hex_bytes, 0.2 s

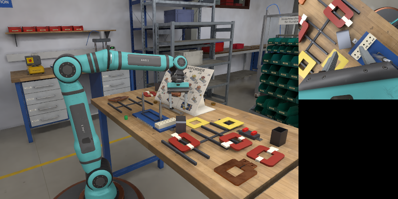R 140 375 1024, -3 91 -41, -100 1 9, 66. Base. Camera 495, -1 31 95, 100 3 0

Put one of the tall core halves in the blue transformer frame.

8297A48B67E374D8357C8800800800
